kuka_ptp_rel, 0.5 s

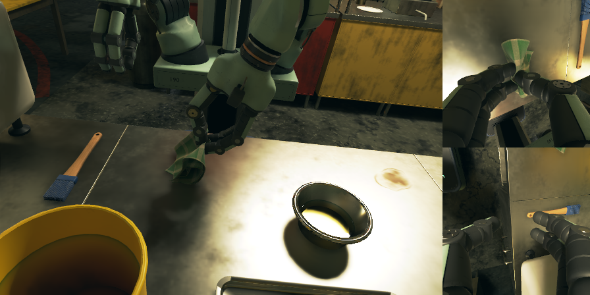R joints -47 9 -40 118 -38 54 13, 519 -237 953, 25 -2 -97, 96 -10 25, 51, tips 0 -38 177, 15 36 178, -15 36 178. L joints -28 52 -23 68 0 79 66, 684 -24 886, -4 -37 -93, -11 -92 38, 0, tips 0 9 177, 15 -8 178, -15 -8 178. Torso joints 380. Camera 1142 -2 1210, -80 1 -60, -5 99 9

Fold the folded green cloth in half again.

R: GRIP(51.1)
L: PTP_REL {A1 13.54, A2 -0.62, A3 6.83, A4 4.71, A5 9.31, A6 -3.14, A7 -13.19}
